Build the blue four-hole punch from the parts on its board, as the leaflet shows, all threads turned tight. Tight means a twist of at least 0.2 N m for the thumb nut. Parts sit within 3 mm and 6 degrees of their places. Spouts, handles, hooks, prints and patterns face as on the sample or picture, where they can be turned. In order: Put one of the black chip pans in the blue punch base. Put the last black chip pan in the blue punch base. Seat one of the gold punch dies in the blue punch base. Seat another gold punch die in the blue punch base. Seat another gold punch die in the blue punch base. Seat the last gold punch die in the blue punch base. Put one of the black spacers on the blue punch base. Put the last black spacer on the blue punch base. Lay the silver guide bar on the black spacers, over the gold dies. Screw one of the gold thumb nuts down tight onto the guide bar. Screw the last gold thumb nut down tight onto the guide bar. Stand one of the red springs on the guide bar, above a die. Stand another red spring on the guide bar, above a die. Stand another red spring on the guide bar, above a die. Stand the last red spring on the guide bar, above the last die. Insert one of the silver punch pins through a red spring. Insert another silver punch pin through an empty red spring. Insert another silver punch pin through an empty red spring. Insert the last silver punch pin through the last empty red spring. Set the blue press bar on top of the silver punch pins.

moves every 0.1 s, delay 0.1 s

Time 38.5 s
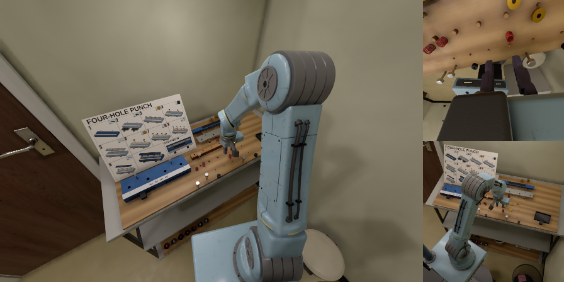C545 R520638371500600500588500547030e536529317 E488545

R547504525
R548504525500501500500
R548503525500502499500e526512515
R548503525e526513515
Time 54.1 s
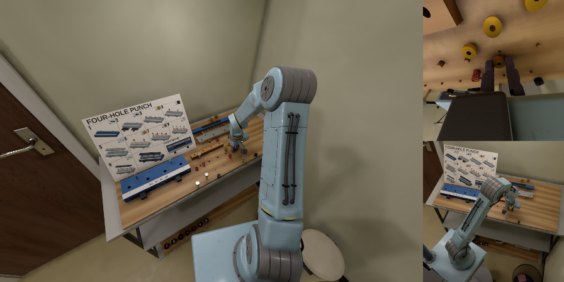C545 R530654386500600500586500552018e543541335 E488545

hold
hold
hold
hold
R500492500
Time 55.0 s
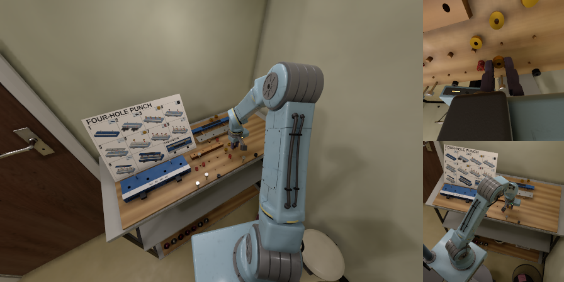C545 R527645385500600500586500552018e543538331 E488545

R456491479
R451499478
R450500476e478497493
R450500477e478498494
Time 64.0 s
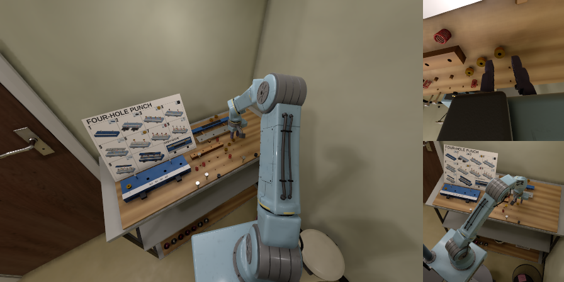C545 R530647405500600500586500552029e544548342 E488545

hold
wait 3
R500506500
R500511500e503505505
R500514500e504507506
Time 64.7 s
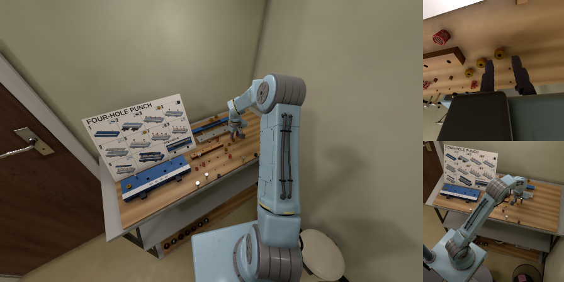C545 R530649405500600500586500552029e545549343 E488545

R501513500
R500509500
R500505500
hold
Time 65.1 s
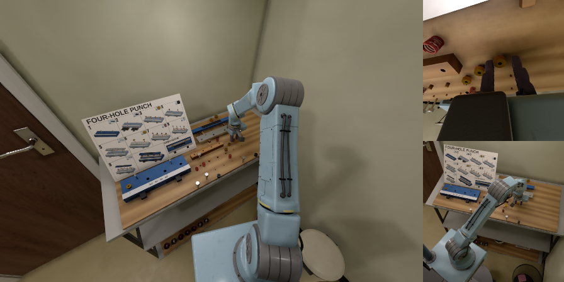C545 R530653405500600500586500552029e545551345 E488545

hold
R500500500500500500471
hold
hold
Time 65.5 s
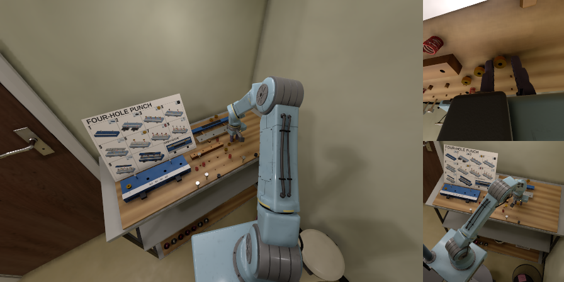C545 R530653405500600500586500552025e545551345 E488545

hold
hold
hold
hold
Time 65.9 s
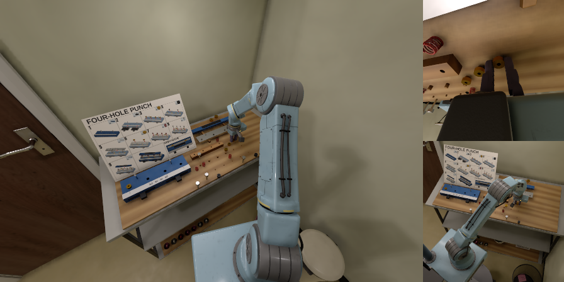C545 R530654405500600500586500552017e545551345 E488545

hold
R500493500
R499484500
R494473497
R487468492
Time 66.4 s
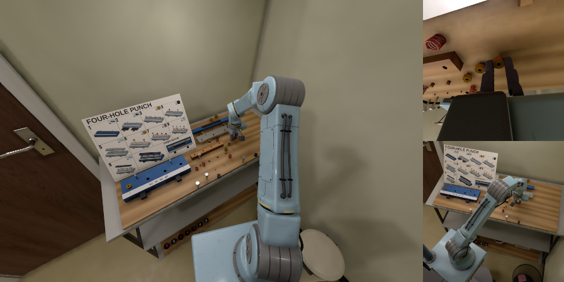C545 R530650405500600500586500552017e545550344 E488545

R474476483
R462490476
R457498473
R457499473
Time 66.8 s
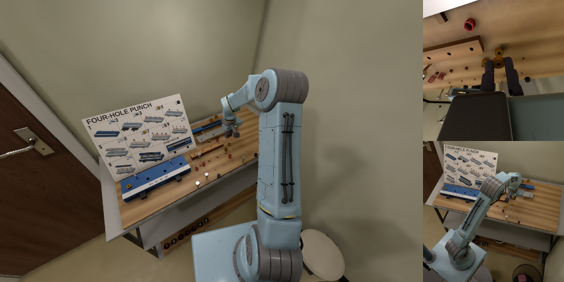C545 R517641397500600500586500552017e537541335 E488545

R457500473
R457500472
R458500472
R457500472
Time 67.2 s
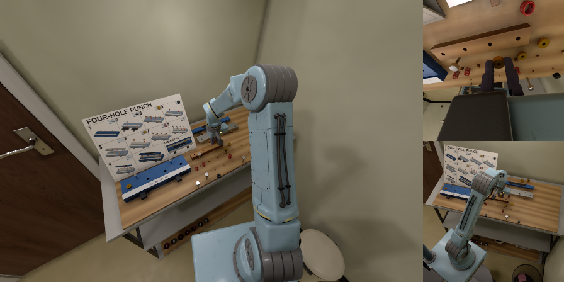C545 R498640385500600500586500552017e527538330 E488545

R456500473
R457500473
R457500473
R458500473
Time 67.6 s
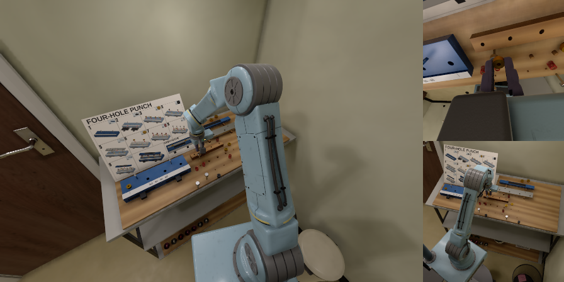C545 R479641373500600500586500552017e517537326 E488545

R457500472
R457500472
R457500472
R457500472e477505494
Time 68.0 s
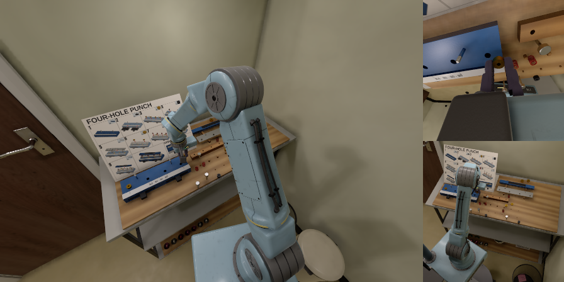C545 R462641363500600500586500552017e509537323 E488545

R457500473
R457500473
R458500473
R460500474
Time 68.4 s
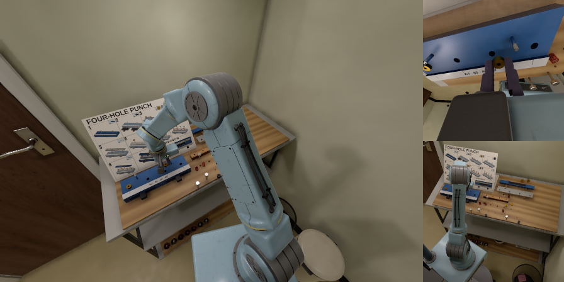C545 R441641349500600500586500552017e495540318 E488545

R466500478
R474501483
R484503490
R492504495
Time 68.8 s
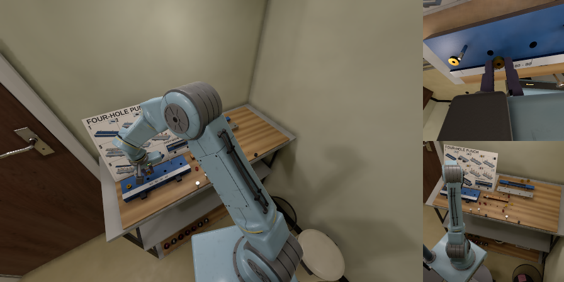C545 R428641341500600500586500552017e489543316 E488545

R497503498
hold
R500500500
hold
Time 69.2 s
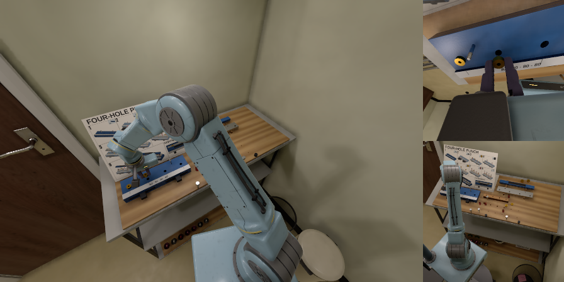C545 R426642340500600500586500552017e487544315 E488545

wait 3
R501505500498500502500
R501509500497500504500
R501510500497500505500
R500508500498500504500
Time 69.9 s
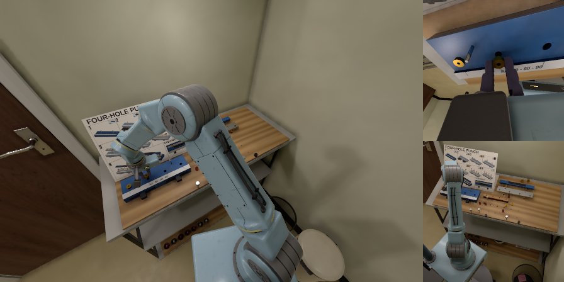C545 R426644340497600498586504552017e488544317 E488545

R500506500
R500504500
R501502500
R501501501
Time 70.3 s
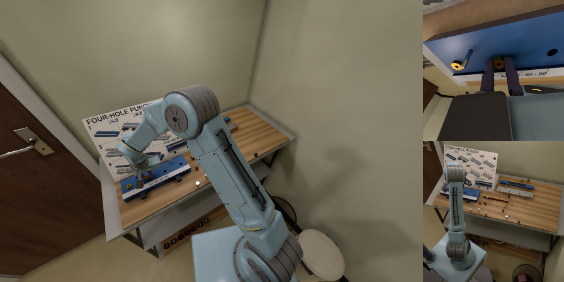C545 R427647340493600496585508552017e488545319 E488545

R500501501501500498500
R500501500503500496500
R500501500503500496500
hold
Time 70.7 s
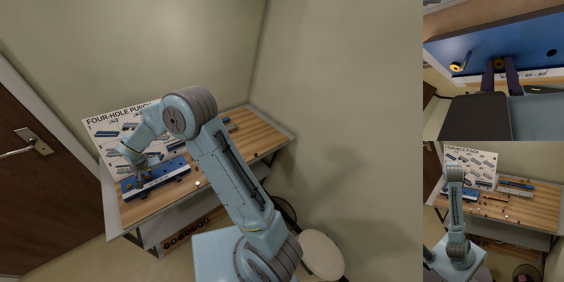C545 R427647340496600498585505552017e487546318 E488545

hold
R500502500500500499500
R500504500501500498500
hold
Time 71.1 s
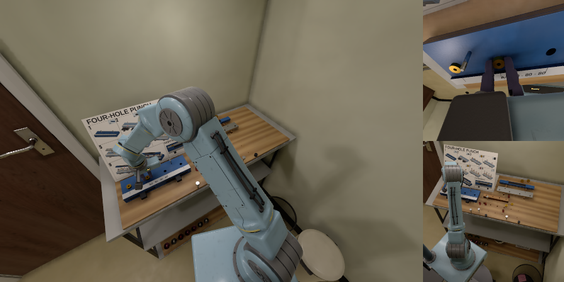C545 R427648340499600499586501552017e485546317 E488545

R500501500
hold
hold
R500501500500500500510
R500501500500500500508
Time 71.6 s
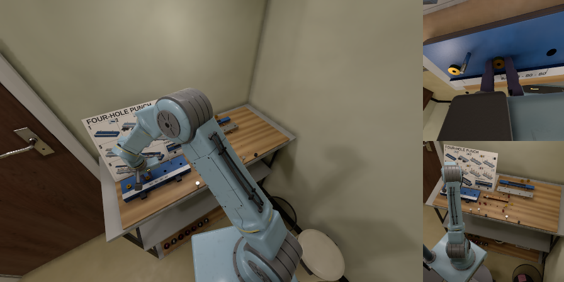C545 R427648340500600500586500552017e485546317 E488545

hold
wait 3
R499500500
R499498499
R499492499
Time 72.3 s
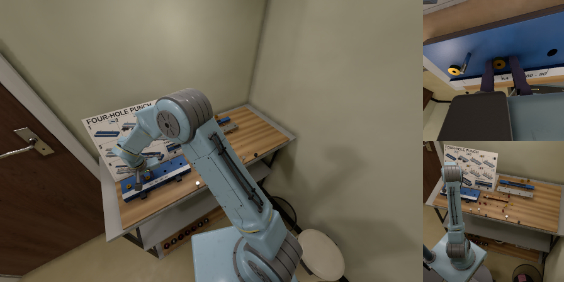C545 R426648340500600500586500552026e485546317 E488545

R501485500
R511479506
R523477513500501500503
R535485519500502500503
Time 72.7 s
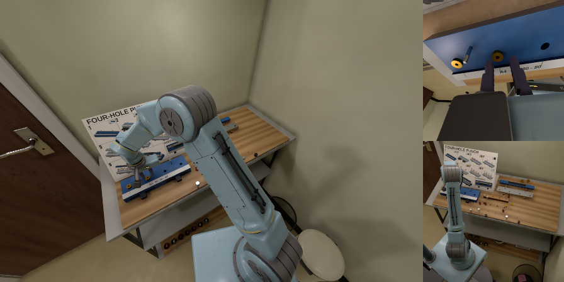C545 R428643341500600500586500552026e488543316 E488545

R542496523
R546502524500502500500
R546502524
R545502524500502499500
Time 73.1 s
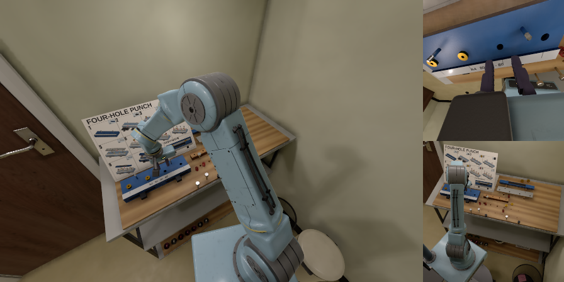C545 R448639351499600500587501549029e502537318 E488545

R546503524500502499500
R546502524500502500500
R545502524500502500500
R545502525500502500500
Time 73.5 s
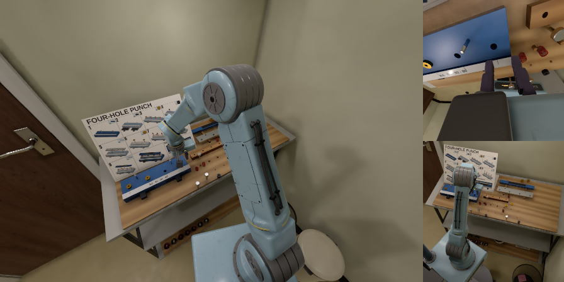C545 R466640360500600500588500547029e510535320 E488545

R545502525500502500500
R546502524500502500500e526500510
R546503524500502500500
R547502524500502500500
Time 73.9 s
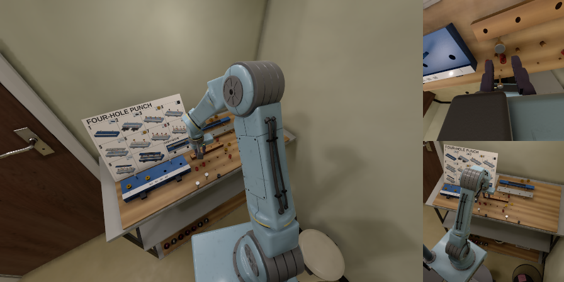C545 R486641371500600500590500544029e521535324 E488545

R545502524
R545502524500502499500
R542503522
R535506518501502500500
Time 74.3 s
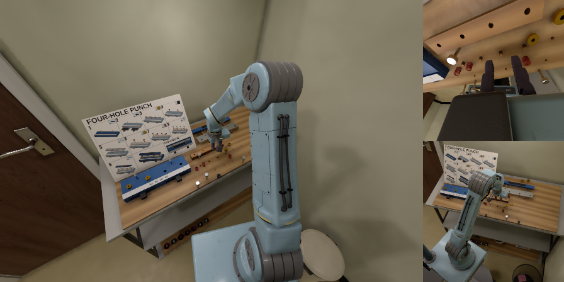C545 R506642381500600499591500542029e531536328 E488545

R526509513
R514510508
R505510503
hold
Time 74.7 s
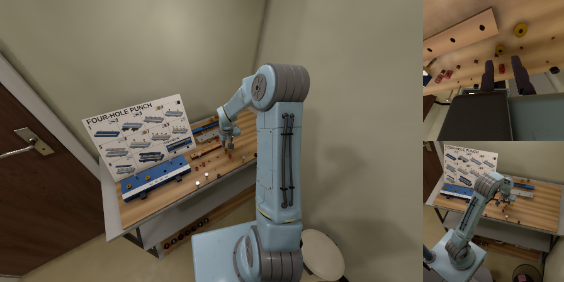C545 R517645387500600500592500540029e537539332 E488545

R499502500
hold
hold
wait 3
R500506500
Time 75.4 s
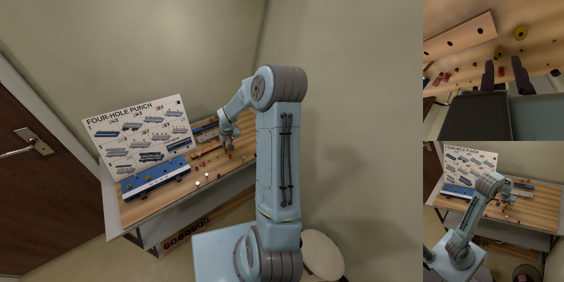C545 R517647387500600500592500540029e536539333 E488545

R500511500
R501514500
R501513500
R501510500
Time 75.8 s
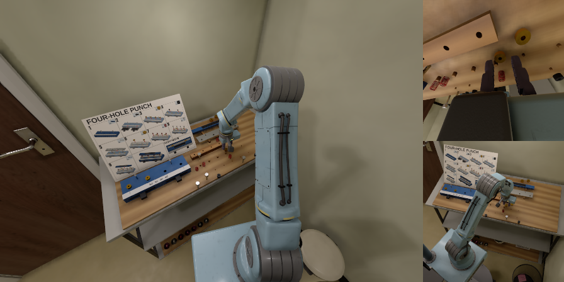C545 R517652387500600500592500540029e536542336 E488545

R500505500
hold
hold
R500500500500500500471
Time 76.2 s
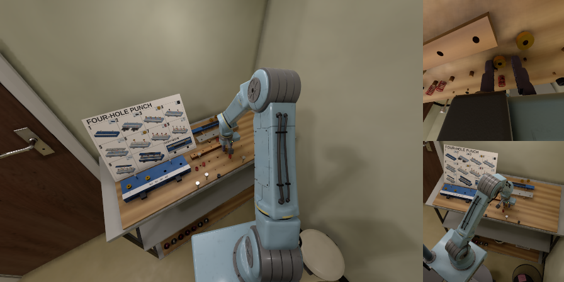C545 R518654387500600500592500540029e536542337 E488545

hold
hold
hold
hold
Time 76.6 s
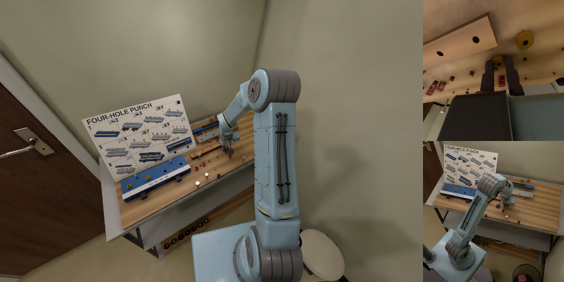C545 R518654387500600500592500540018e536542337 E488545

hold
hold
hold
R500492500
R499483500
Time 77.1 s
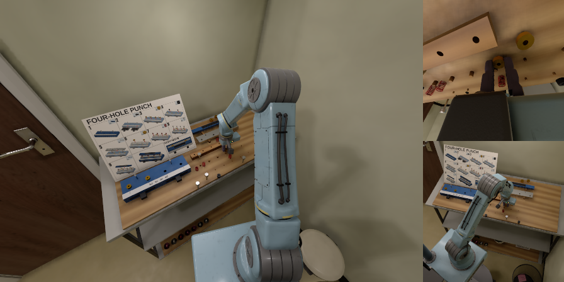C545 R518654387500600500592500540017e536542337 E488545

R494470497
R486464493
R471473486500498500500
R458488479499497500500
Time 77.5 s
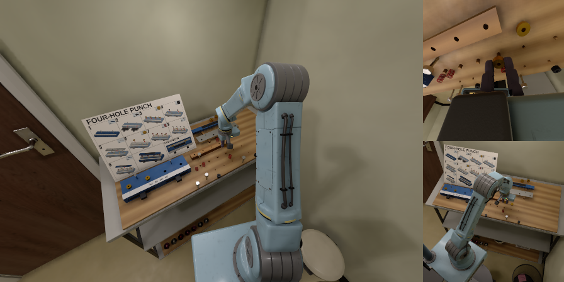C545 R515642386500600500592500540017e535537330 E488545

R453497476499498500500
R452500475500498500500
R452501476500497500500
R451502475500497500500
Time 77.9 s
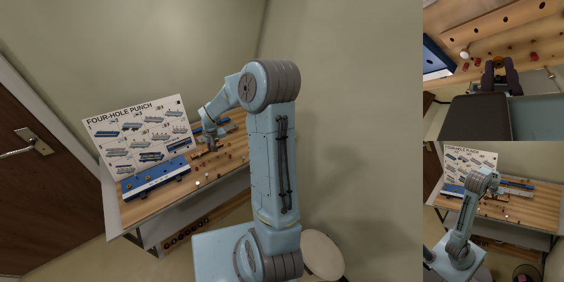C545 R492639375500600500590500544017e523534324 E488545

R452502475500498500500
R452502476500498500500e478503496
R452501476500497500500
R453501475
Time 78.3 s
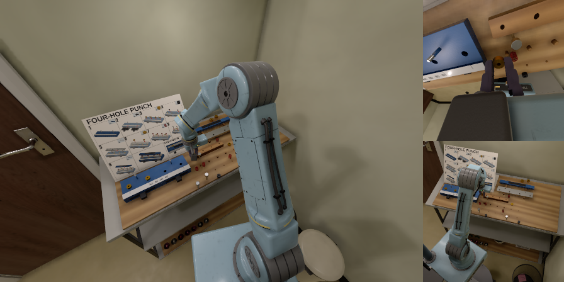C545 R474640365500600500588500547017e515535322 E488545

R453501476500498501500
R454502477500497501500
R460501480
R469502484500499500500
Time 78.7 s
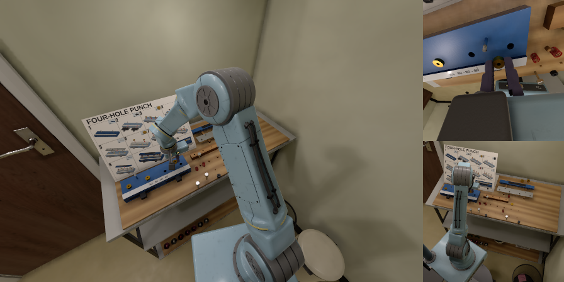C545 R451640354500600500586500551017e502538319 E488545

R481503490500499500500
R490504495
R497503498
hold
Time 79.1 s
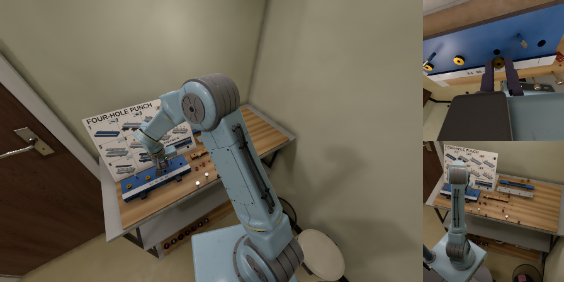C545 R444642350500600500586500551017e498539319 E488545

hold
R500500500
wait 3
R500505500498500503500
R500509500497500505500
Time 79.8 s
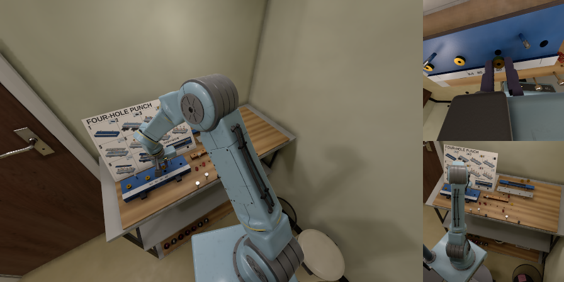C545 R443642350499600500586501551017e498540319 E488545

R500510500497500505500
R500508500498500504500
R501506500
R501504500
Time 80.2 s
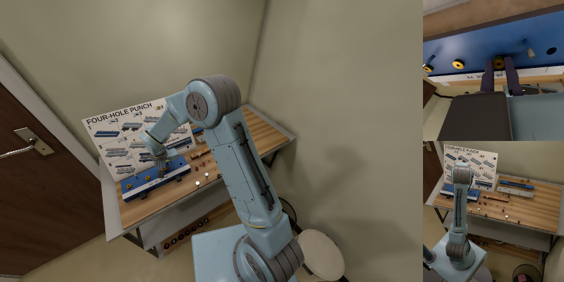C545 R444646350493600496585508551017e500541323 E488545

R501502500
R501501501500500499500
R500501500501500497500
R499502500502500496500
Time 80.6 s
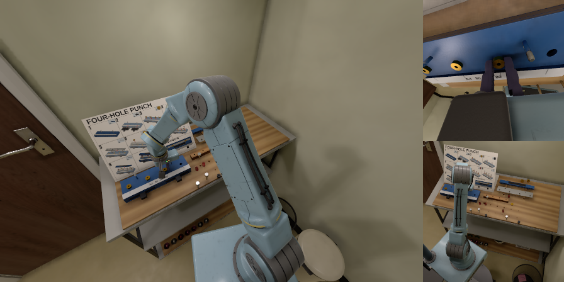C545 R444647350495600497586506551017e498542323 E488545

R499502500502500497500
R500500500
hold
hold
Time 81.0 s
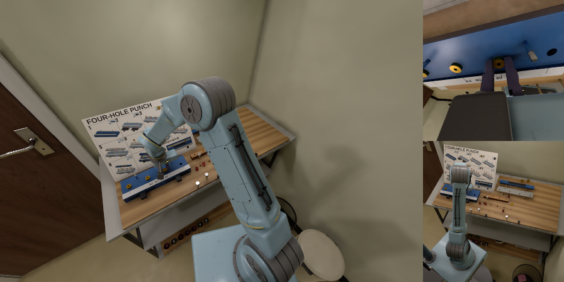C545 R444647350497600499586503551017e497542322 E488545

R500502500501500499500
R500504500501500498500
R500503500501500498500
hold
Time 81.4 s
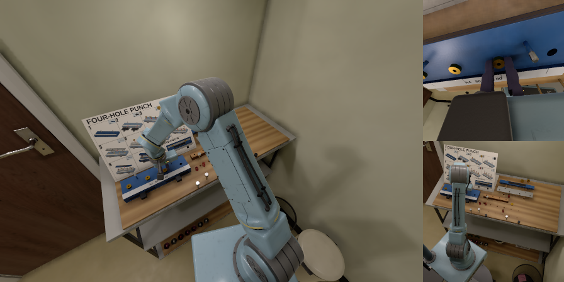C545 R444648350499600500586501552017e496542321 E488545

hold
R500501500500500500510
R500501500500500500508
hold
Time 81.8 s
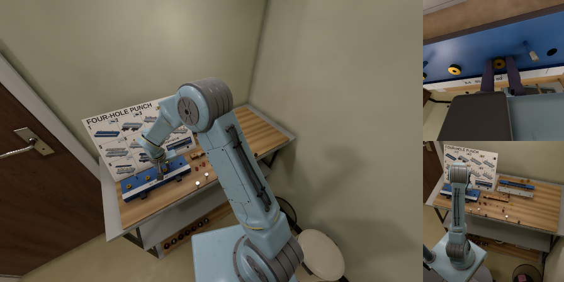C545 R444648350500600500586500552027e495542321 E488545

hold
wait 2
R499499499
R498498499
R499492500
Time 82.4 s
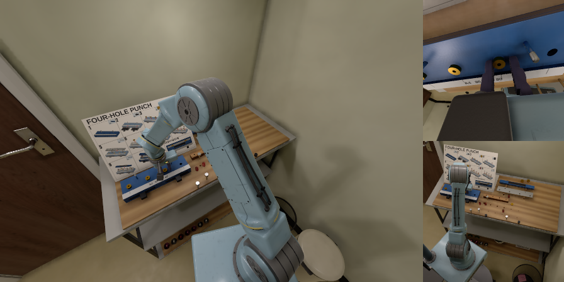C545 R443648350500600500586500552026e495542321 E488545

R502487502
R514484508500499500500
R527485516500499500503
R537490522500498500503
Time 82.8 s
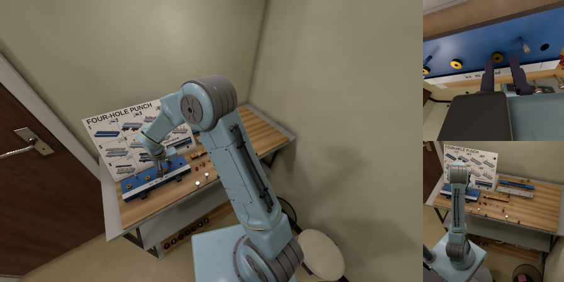C545 R446643351500600500585500552026e499540320 E488545

R542497525
R544501527500498500500
R545502526500498500500
R544501526500498500500
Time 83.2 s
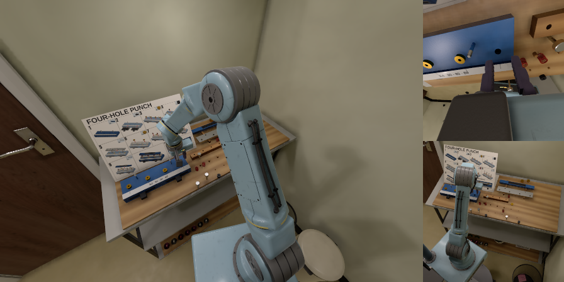C545 R463641362499600500584500554029e510537322 E488545

R544501527500498500500
R544501526500498500500
R544501526500498499500
R545501526500498499500
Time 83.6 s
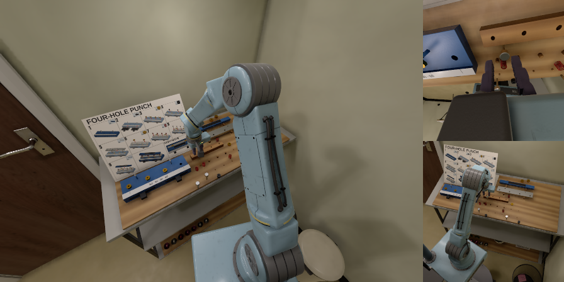C545 R483642373499600500582501557029e520536326 E488545

R545502526500498500500
R544501526501498500500
R544501527501498500500e527506511
R543501526500498500500
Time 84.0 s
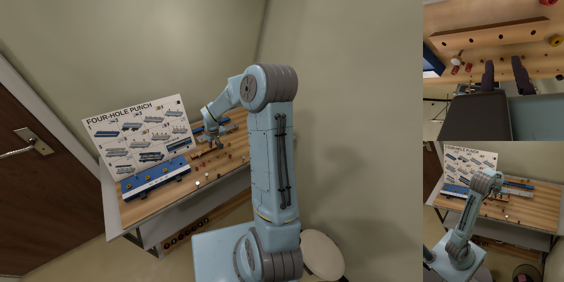C545 R505642386500600500580500560029e534539332 E488545

R541502525500498500500
R533505520
R525508514500499500500
R514510507
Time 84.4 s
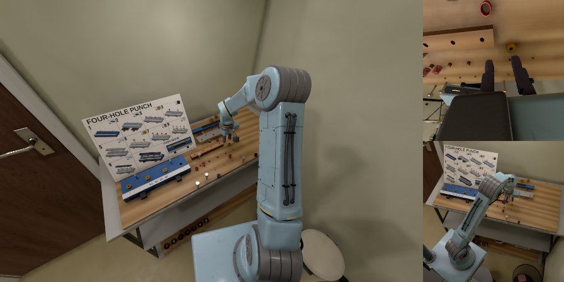C545 R519643395500600500579500562029e541541336 E488545

R505509503
R500506501
hold
hold
